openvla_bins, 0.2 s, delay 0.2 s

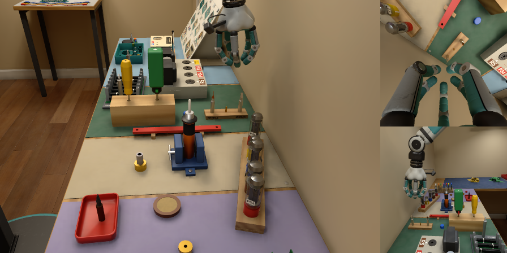R 137 -192 874, 15 83 54, 22 -56 80, 30, tips 0 -23 146, 22 -7 147, 14 19 147, -13 18 147, -22 -7 146. Base. Camera 506, 2 -84 -54

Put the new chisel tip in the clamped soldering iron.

131 146 145 128 128 128 48 128 128 128 128 128 128 128 128 128 128 128 128 128 128 128 128 128 128
